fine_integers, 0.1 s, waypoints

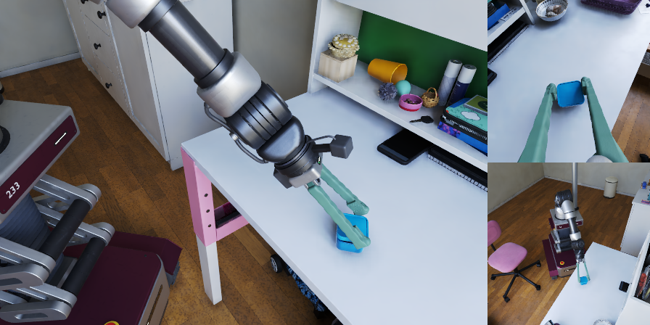R 793 -34 51, 67 -3 -74, -5 -100 -1, 53. Camera 675 -447 521, -14 74 -65, 99 17 -1
79325,-3385,5085,29145,-827,11316,5296

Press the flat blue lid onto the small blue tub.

79328,-3295,3951,29181,-923,11109,4391
